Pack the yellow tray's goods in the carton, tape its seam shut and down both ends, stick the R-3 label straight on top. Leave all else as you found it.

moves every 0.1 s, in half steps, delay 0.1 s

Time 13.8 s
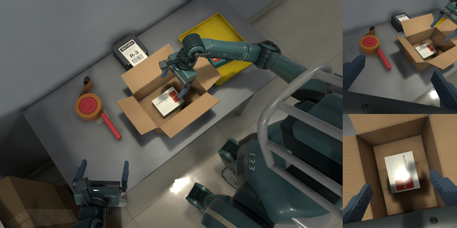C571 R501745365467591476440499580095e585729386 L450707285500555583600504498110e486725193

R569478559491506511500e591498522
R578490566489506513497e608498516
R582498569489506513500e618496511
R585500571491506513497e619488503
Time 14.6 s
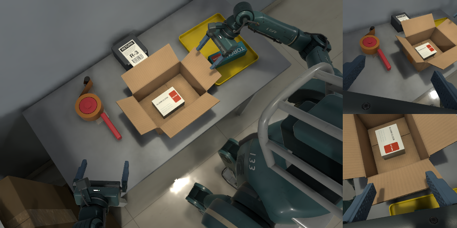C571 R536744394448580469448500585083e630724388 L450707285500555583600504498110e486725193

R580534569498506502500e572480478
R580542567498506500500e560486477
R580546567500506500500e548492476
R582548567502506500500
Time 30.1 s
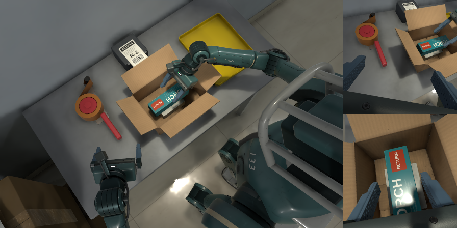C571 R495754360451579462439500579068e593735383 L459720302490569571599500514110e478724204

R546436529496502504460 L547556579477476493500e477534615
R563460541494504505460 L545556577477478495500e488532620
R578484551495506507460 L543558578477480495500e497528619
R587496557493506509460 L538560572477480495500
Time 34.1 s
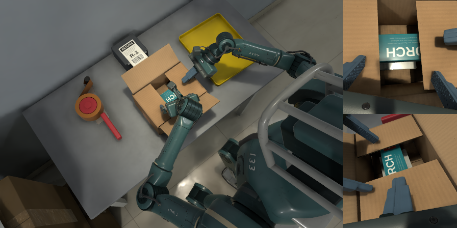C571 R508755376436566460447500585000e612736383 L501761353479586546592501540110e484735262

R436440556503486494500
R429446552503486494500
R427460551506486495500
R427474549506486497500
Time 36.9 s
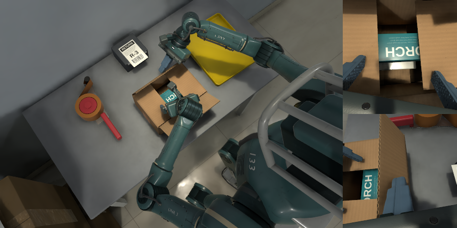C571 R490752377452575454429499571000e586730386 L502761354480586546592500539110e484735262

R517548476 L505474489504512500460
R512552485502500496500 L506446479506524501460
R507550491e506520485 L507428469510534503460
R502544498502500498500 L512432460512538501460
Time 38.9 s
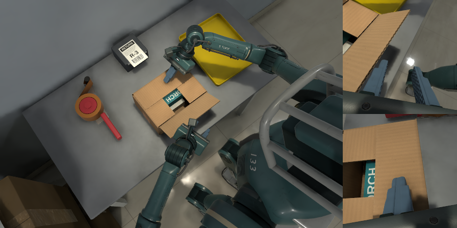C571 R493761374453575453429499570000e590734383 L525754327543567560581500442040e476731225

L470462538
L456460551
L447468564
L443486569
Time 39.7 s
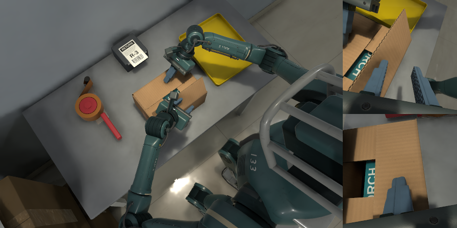C571 R493761374453575453429499570000e590734383 L509749348544566560581500441040e472728243

L471552531
L476554523
L482548516
L487538510
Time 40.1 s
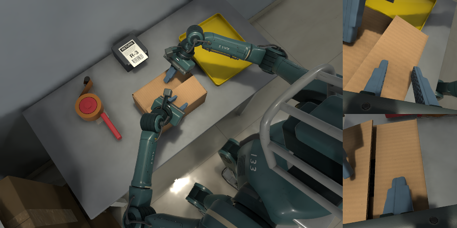C571 R493761374453575453429499570000e590734383 L505759353544566561581500441040e475730245

L496530504
hold
hold
hold
R498486500 L491480489494500503512
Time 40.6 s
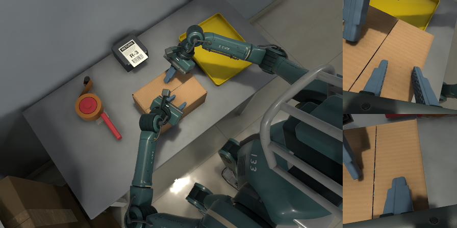C571 R493761374453575454429499570000e590734383 L505759354544565562581500442040e475731246

R498440502 L484434480
R498402502502502500500 L480398480498502504500
R501398506500504502540 L475398477499504506500
R500424516495512507540 L459420478497510512500
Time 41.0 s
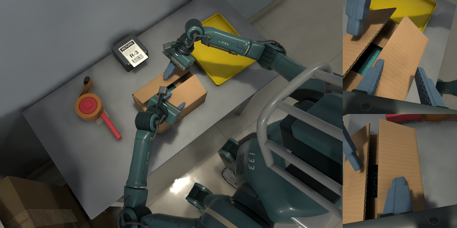C571 R493747374454576455430499571000e588729387 L502745350543567560581501441052e469723244

R497450528493518511540e513498505 L445446480496520521500
R498474536491524513540 L429472480495528531500
R497486543490528515540 L419486479496532537500
R497496547488532517540 L411496478495534541500
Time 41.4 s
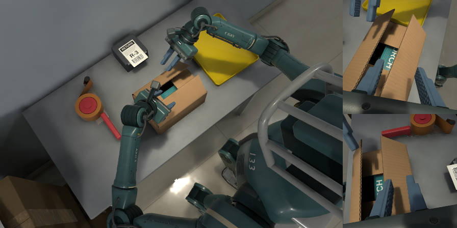C571 R492738380442570458440498580032e592730387 L489734346539576552570512429052e464713245

R497500549488534519540 L409498478495536541500
R498502551488534519540 L407500478495536541500
R499504546488530519540 L405500479495536543500
R499502530493520513533 L401502479493536543500
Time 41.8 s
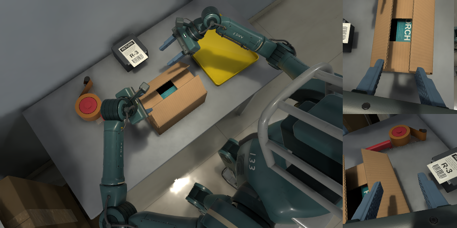C571 R492737390424558469462499592068e600734385 L470734341527588540543526414052e462705247

L401502479493536543500
L399504479495536543500
R500502500 L395506480495536543500
L391508480495536541500
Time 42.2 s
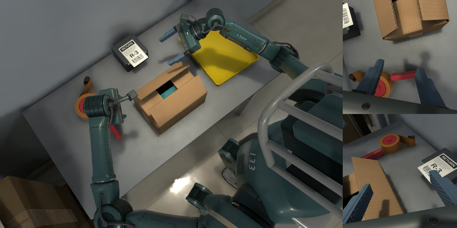C571 R492738393421554473467500595096e601735384 L449734337508594532511531406052e460698247

L389510480495536541500
L387512479495536543500
L387514479495536543500
L389516478495534543500
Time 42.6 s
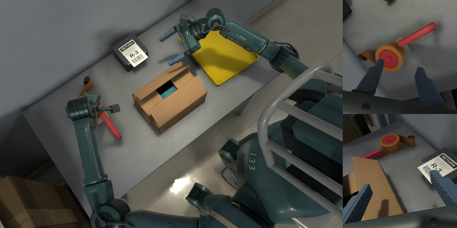C571 R492738393421554473467500594096e601735384 L426736332487595529477525406052e460695247

L395524482495534541500
L412538486494534539500
L435558491494532537500
L463582496496528533500
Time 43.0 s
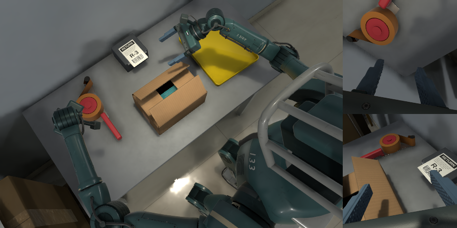C571 R492738393421554473467500594096e601735384 L405742329467589530450511414052e460697246

L484594500497524527500
L498566500500514516500
hold
L502500502500500502500
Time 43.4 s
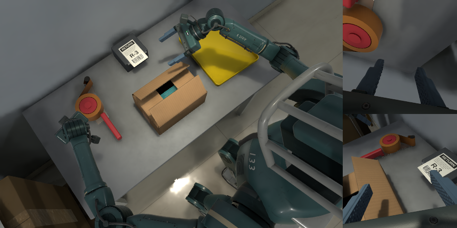C571 R491738393421554473467500594096e601735384 L402757328457584534438500422052e461703244

hold
L500502500
hold
hold
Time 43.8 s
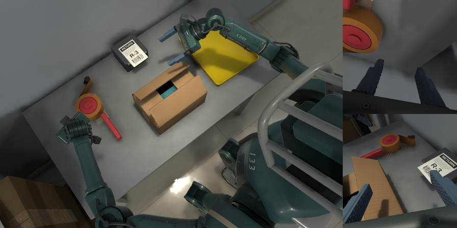C571 R492738393421554473467500594096e601735384 L402757329457584534438500422052e461703244

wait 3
B496502495
B486507482
B472515463
L502496498 B461523448
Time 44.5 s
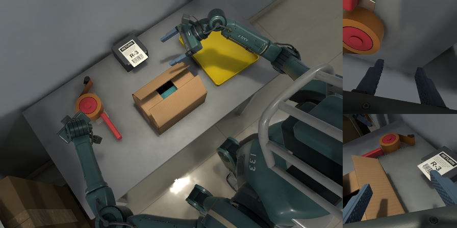C571 R500738392419554476472500596096e609735377 L407758332459584536434500425052e462703245

B455527440
B456526442
B463521451
B475513467
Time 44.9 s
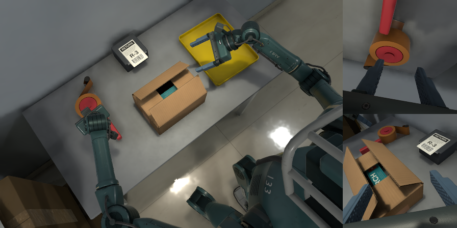C571 R525738384417554489486500599096e633735352 L424757339465584541424500435052e466703245

hold
hold
hold
hold
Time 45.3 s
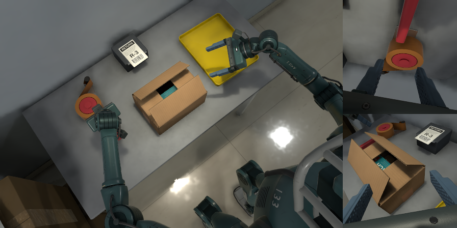C571 R532738382416554492491500600096e636735348 L429757341466584543421500438052e467703245

hold
hold
hold
hold
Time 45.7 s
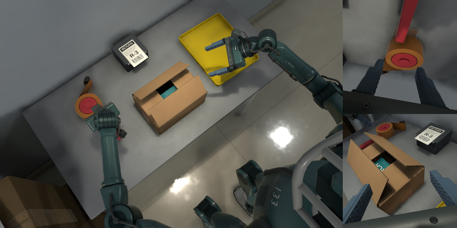C571 R531738383416554492490500600096e636735348 L429757341466584543421500438052e467703245

Le496484500
Le494474501
Le493464505
Le494464505
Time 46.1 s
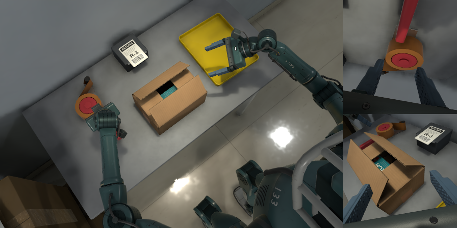C571 R532738382416554492490500600096e636735348 L429757341466584543421500438052e466699246

Le496466504
Le497468508
L498500500
hold
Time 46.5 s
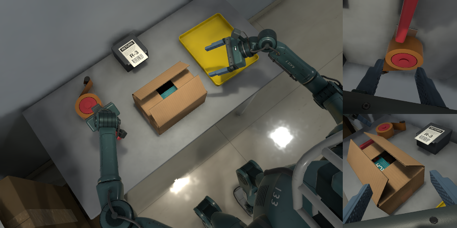C571 R532738382416554492490500600096e636735348 L429757341466584543421500438052e465693247

hold
hold
hold
L499544508500500500492
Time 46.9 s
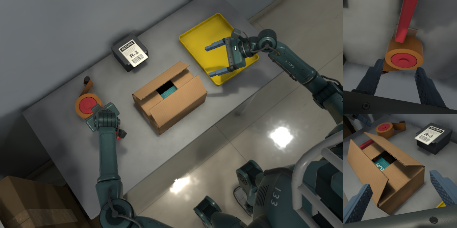C571 R532738382416554492490500600096e636735348 L429758341466584543421500438052e465693247

L496588519500502500485
L494608521
L494594519
L495578511
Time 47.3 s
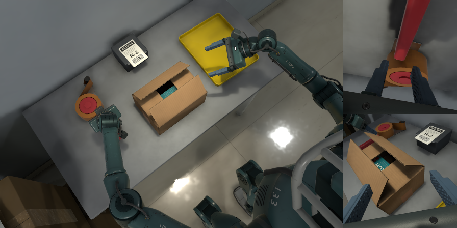C571 R532738382416554492490500600096e636735348 L428776345467584543421500439037e471704256

L497562506
L496536504
L500512502
hold
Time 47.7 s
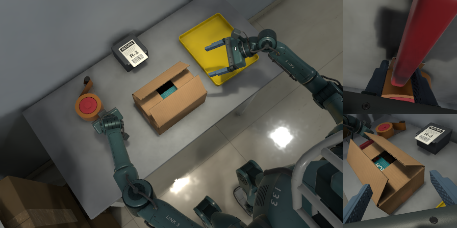C571 R532738382416554492490500600096e636735348 L427785346467584543421500439037e476710260

L500498500500502500463
hold
L500500500500500500500
hold
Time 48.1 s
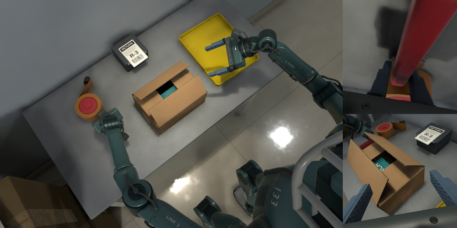C571 R532738382416554492490500600096e636735348 L427785346467584543420500440022e476709260

hold
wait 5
L500500502
hold
hold
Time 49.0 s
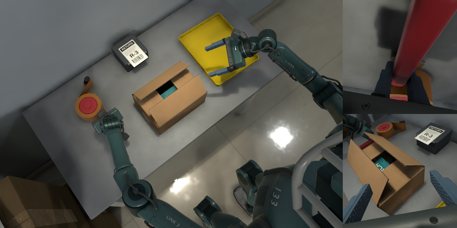C571 R532738382416554492490500600096e636735348 L427785346467584543420500439022e476709260

R461500476500506502500 L506458503502496496500
R422502452501510506500 L515416506503490492500
R402500437499512508500 L524392515506484485500
R406500438499514508500 L538400518508478479500
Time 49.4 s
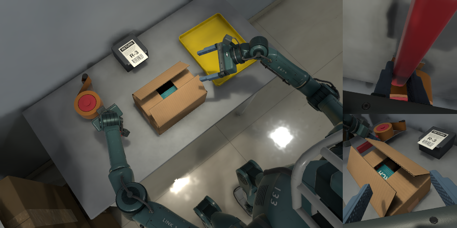C571 R519738375414552497496500600096e628738346 L430772347470586542425506434022e471702257

R406502438501514506500e428526466 L545404523509474475500e485448494
R406502438501514506500 L545406523511472473500e489450495
R404500438501514508500 L545406523511472473500
R409502442501514508500 L545408523509472473500
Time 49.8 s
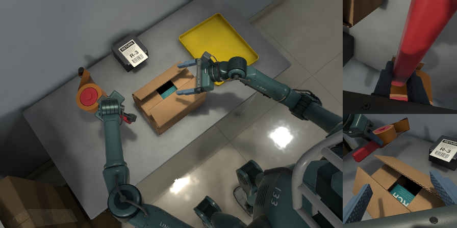C571 R499739362412548506507499600096e613743338 L440753351480588542442524422022e469692256

R415508445501512506500 L545410525509474473500
R424516450499512506500 L543412527509474475500
R448538466 L542424529509472475500
R473560479500504502500 L540436534509472475500
